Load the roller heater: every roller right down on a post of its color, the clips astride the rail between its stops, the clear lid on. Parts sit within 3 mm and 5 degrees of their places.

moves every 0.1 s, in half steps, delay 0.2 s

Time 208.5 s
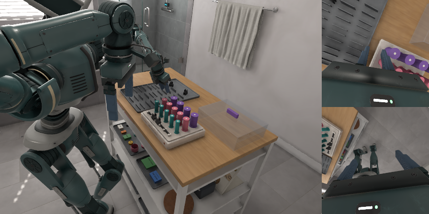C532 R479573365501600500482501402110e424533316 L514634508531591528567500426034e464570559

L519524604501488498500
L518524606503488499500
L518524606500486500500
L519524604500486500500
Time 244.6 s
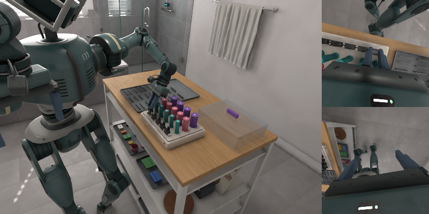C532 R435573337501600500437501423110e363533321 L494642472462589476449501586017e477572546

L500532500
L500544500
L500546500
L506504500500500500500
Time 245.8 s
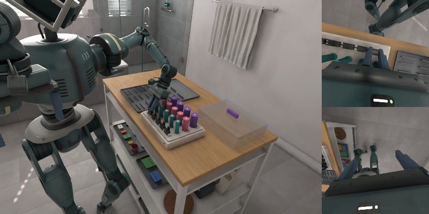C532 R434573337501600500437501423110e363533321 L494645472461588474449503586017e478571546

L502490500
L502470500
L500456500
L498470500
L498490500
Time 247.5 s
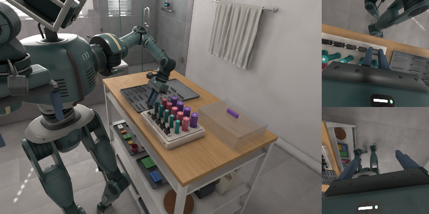C532 R435573337501600500437501423110e363533321 L493636472463590477449501586017e475571547

hold
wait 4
L502516500500500502500
L504530500500500506500
L502532502
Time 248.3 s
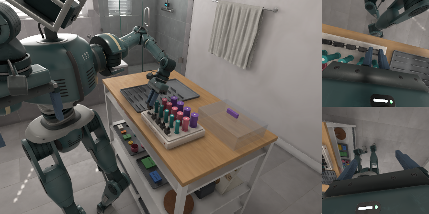C532 R435573337501600500437501423110e363533321 L493637472463590477449501586017e475571547

L502526500
L500522500
L500524500
L500528500
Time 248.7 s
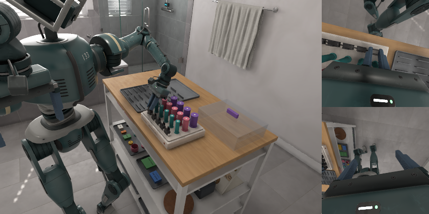C532 R435573337501600500437501423110e363533321 L494644472460589477449500586017e479571546

L500538500
L500540502
L504502500500500500500
hold
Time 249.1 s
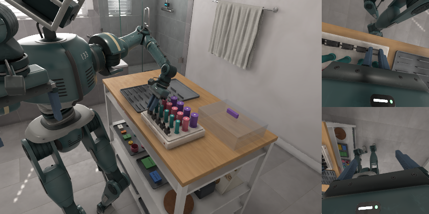C532 R434574337501600500437501423110e363533321 L494644472460589476449500586017e479570545

L500502498
hold
hold
L500496502
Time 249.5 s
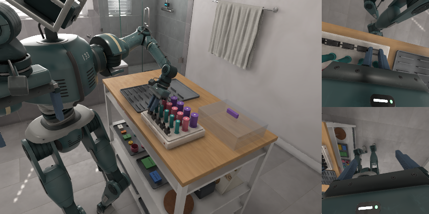C532 R434573337501600500437501423110e363533321 L494645472460589476449500586017e479571545

L500488502
L500468500
L500456500
L500470500
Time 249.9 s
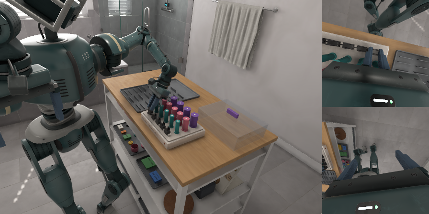C532 R435573337501600500437501423110e363533321 L494643472460589476449500586017e479570546

L500490500
hold
hold
L498492500
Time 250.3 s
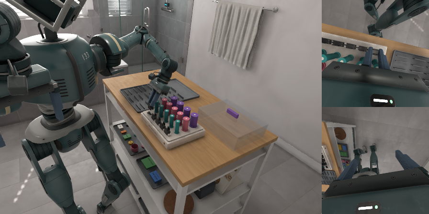C532 R435573337501600500437501423110e363533321 L494637472460589476449500586017e477570546

L496484500
L496482500502500500500
L496486500
L498498500
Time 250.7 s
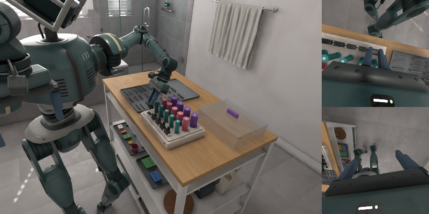C532 R435573337501600500437501423110e363533321 L494635472460589477449499586017e476570547

L498510500
L500514500
L500512500
hold
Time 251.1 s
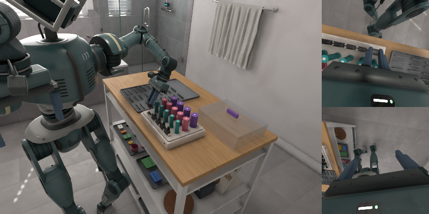C532 R435573337501600500437501423110e363533321 L493635472460589477449499586017e476570547

hold
hold
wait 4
L498518498495498512500
L498536496491498520500
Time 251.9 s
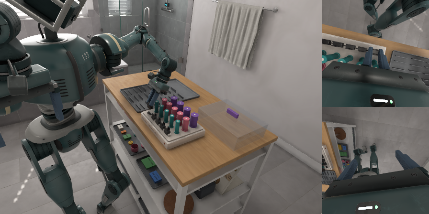C532 R435573337501600500437501423110e363533321 L493636472460589477449499586017e476570547

L498538498491498518500
L498528498
L498524500498500502500
L500524500
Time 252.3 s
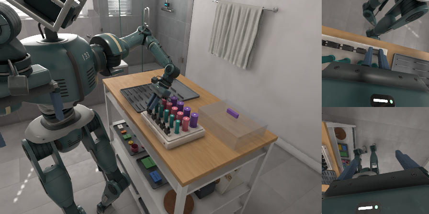C532 R435573337501600500437500423110e363533321 L493643472451583472448498585017e480570545

L500534500
L500544500
L504502500500500500500
hold
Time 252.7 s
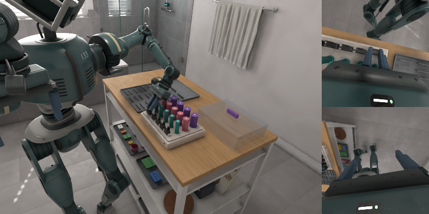C532 R434573337501600500437501423110e363533321 L493644472451582470448500585017e481570545

hold
hold
hold
L498502500
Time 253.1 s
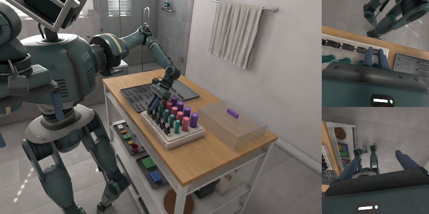C532 R434573337501600500437501423110e363533321 L494644472451582470448500585017e481570545

hold
L498500500500500502500
L498480500
L498460500
L500468502
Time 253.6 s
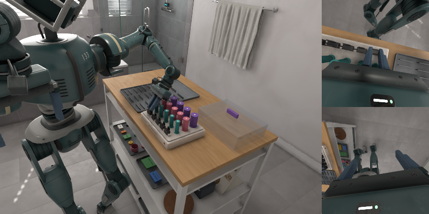C532 R435573337501600500437501423110e363533321 L494644472451582470448500585017e481570545

hold
L502498500
hold
hold
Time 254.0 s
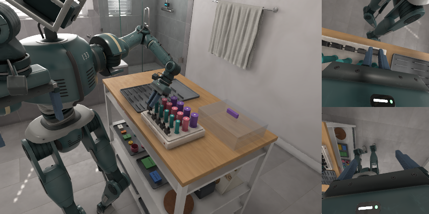C532 R434573337501600500437501423110e363533321 L493638472451582470448500585017e479569546

L498494500
L496486500502500500500
L496482500504500500500
L496484500
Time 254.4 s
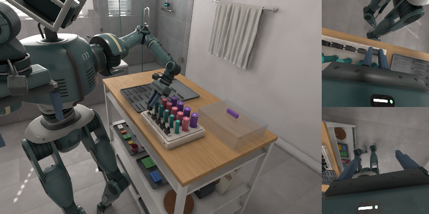C532 R435573337501600500437501423110e363533321 L494638472450582470448500585017e478569546

L498498500502502502500
L498510500
L500514500
L500510500
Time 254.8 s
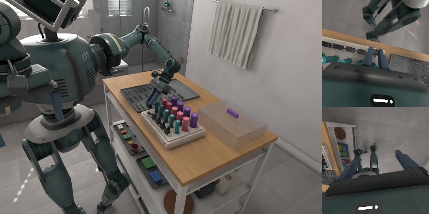C532 R434573337501600500437501423110e363533321 L493635472450582472448498586017e478569546

L500506500
hold
hold
hold
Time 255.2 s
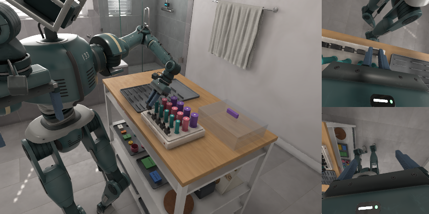C532 R435573337501600500437501423110e363533321 L493637472449582473449497586017e479569545

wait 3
L500514498500498498500
L500528498498496496500
L500532498
L500528500
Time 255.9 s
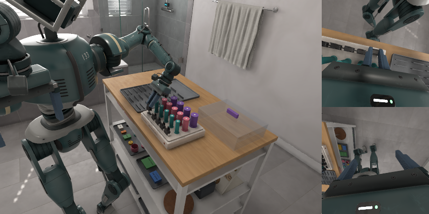C532 R435573337501600500437501423110e363533321 L493639472451582472448498585017e479569545

L500524500
L500524500
L500532500
L500544500
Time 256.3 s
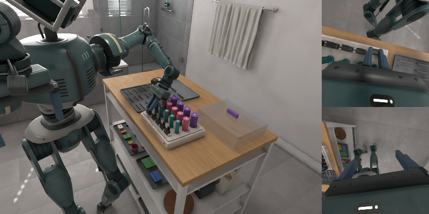C532 R434573337501600500437501423110e363533321 L493644472452582470447500585017e481569545

L500546500
L504502500500500500500
hold
L500504498
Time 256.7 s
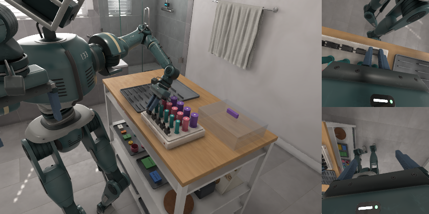C532 R434574337501600500437501423110e363533321 L493644472451582469447500585017e480569545

hold
hold
L498500500
hold
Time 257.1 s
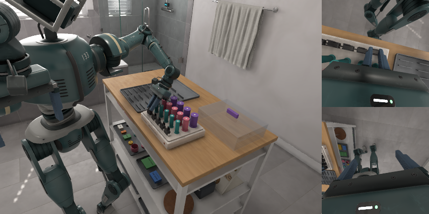C532 R434573337501600500437501423110e363533321 L494644472452582470447500585017e481569545

L498498500
hold
L500496500
L502478502
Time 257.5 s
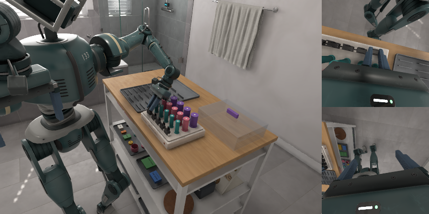C532 R435573337501600500437501423110e363533321 L493644472451582470447500585017e481569545

L502460502
L500468500
hold
hold
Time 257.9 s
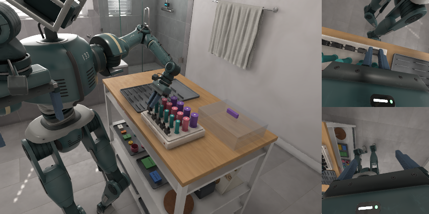C532 R435573337501600500437501423110e363533321 L494638472452582470447500585017e479568546

hold
hold
L498492500502500500500
L498486500504500502500
L498482500
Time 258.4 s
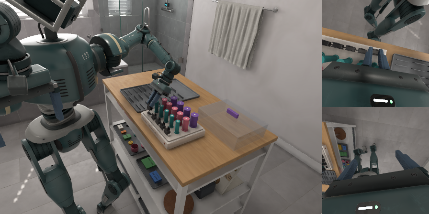C532 R435573337501600500437501423110e363533321 L494638472451582470447500585017e478568546

L496484500502500502500
L496498500502500500500
L498512500
L500514500
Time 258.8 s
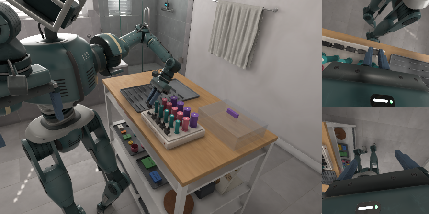C532 R435573337501600500437501423110e363533321 L493634472451582472447498585017e478568546

L502510500
hold
L500502500
hold
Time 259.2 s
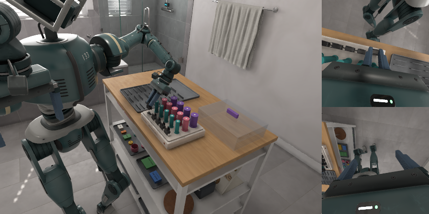C532 R435573337501600500437501423110e363533321 L493637472451582472448498585017e479568545

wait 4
L496518500488500501500
L494534500478500501500
L496534502482500501500
L498528502
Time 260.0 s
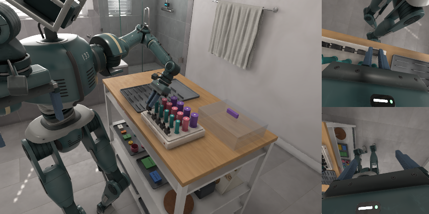C532 R435574337501600500437501423110e363533321 L492639472450580467448502585017e478568546

L500524500498500500500
L500524500
L500526500
L500526500
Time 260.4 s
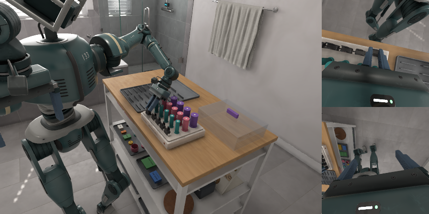C532 R435573337501600500437501423110e363533321 L492646472450578462448507585017e479568545

L500522500
hold
L500522500498500498500
hold
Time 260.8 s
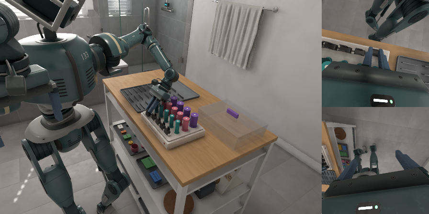C532 R434574337501600500437501423110e363533321 L492647472449577463448506585017e481569545

hold
L498510500
L500498500
L500496500
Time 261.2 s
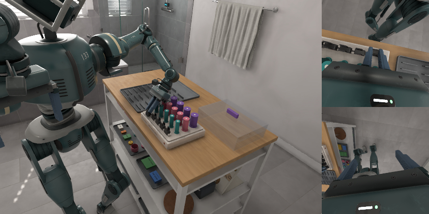C532 R434574337501600500437501423110e363533321 L492647472448577462448506585017e481569545

hold
hold
hold
L500484500
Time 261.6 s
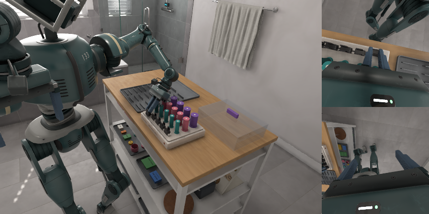C532 R435573337501600500437501423110e363533321 L492646472450578462448508585017e479568545

L500474500
L498494500
L500522500
L500538500
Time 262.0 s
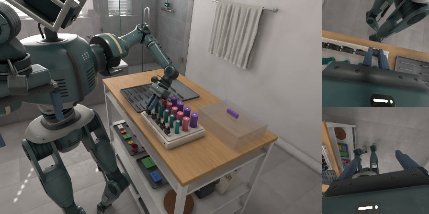C532 R435573337501600500437501423110e363533321 L492643472450578462448508585017e478568546

L500536500
L498530500
hold
hold
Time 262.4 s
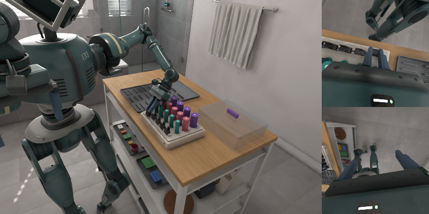C532 R434573337501600500437501423110e363533321 L492647472449577462448506585017e481568545

hold
L498514500e494506504
L498500500e486504507
L498496500
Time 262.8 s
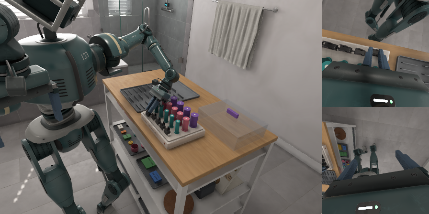C532 R434574337501600500437501423110e363533321 L492647472448577462448506585017e481568545

hold
hold
hold
L502520500
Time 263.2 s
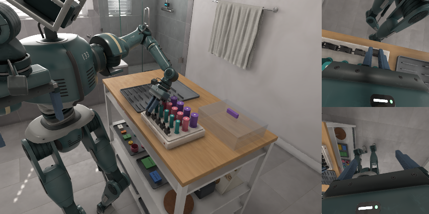C532 R434573337501600500437501423110e363533321 L492647472450578462448507585017e479569545

L500538500
L500538502
L498538502500500496500
R506498502 L504502500500500500500
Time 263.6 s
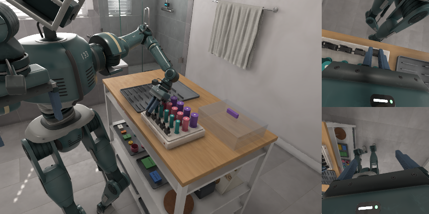C532 R434573337501600500437501423110e363533321 L492647472448577462448506585017e481569545

L504502502500500500500
hold
hold
hold
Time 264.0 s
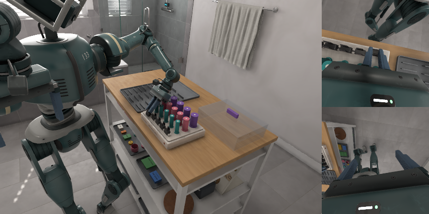C532 R434573337501600500437501423110e363533321 L492647472448577463448506585017e481569545

hold
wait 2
L502504502500500500510
L502504502500500500509
hold
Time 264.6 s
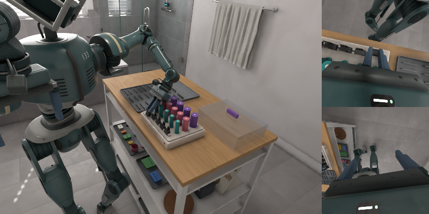C532 R434573337501600500437501423110e363533321 L492647472448576463448506585017e481569545

L500504500
hold
hold
hold
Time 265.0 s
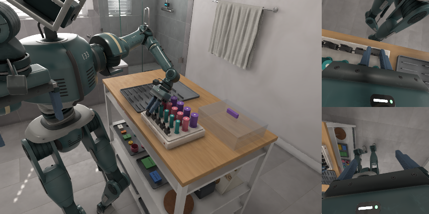C532 R434573337501600500437501423110e363533321 L493647472448576462448506585026e481569545

L500490502
L500474502
L500452500
L500436498
L500436500
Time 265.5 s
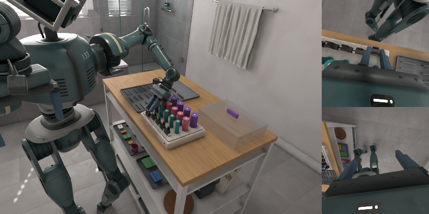C532 R435573337501600500437501423110e363533321 L493643472448576463448506585026e478568546

L500444500
L500466500
hold
hold
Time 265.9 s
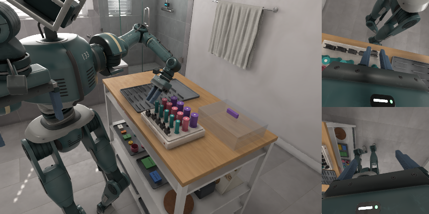C532 R434573337501600500437501423110e363533321 L493631472448577463448506585026e474567547

hold
hold
B499501501
B492504508
B478510521
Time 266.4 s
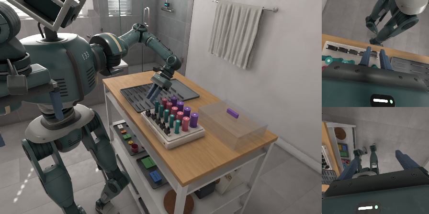C532 R434573337501600500437501423110e363533321 L493630472447576462448506585026e474567547

B464516535
B455521544
B452522546
B458519541
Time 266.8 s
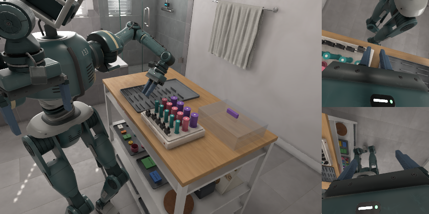C532 R437573350501600500443501418110e366533327 L485630489450576459442506581026e464567559

B470514530
B485507515
B492504508
B489508513
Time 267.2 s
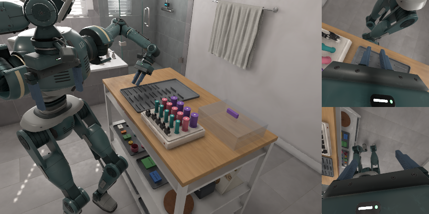C532 R437573371501600500452500412110e370533341 L470630514456576453433506574026e439567583

B477517526
R497496510 B467524536
B461528542
B460528542
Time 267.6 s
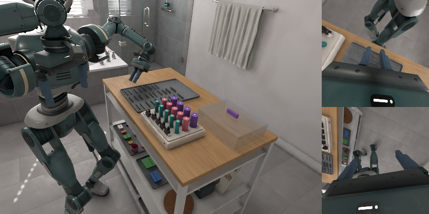C532 R439574381501600501457501410110e373533347 L464630525458576451429506571026e431567592

B465524537
B474518528
B486510515
hold
